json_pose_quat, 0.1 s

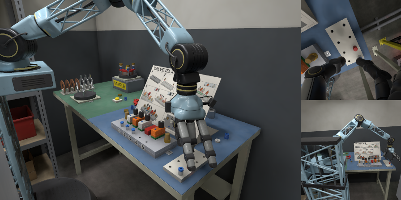R 449 -647 97, -2 -4 -100, -38 -92 5, 26, tips 0 -26 176, 30 125 157, 0 24 178, -30 125 157. Base. Camera 64 -1007 443, 54 77 -35, 82 -57 0
{"arm": {"position": [0.449, -0.647, 0.097], "rotation": [0.023, 0.980, -0.196, -0.007], "gripper": 0.026, "thumb": [0.000, -0.026, 0.176], "index": [0.030, 0.125, 0.157], "middle": [0.000, 0.024, 0.178], "ring": [-0.030, 0.125, 0.157]}, "base": [0.000, 0.000, 0.000]}

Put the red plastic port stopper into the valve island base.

{"arm": {"position": [0.455, -0.669, 0.081], "rotation": [0.023, 0.981, -0.195, -0.001], "gripper": 0.027, "thumb": [0.000, -0.026, 0.177], "middle": [0.000, 0.024, 0.179]}}
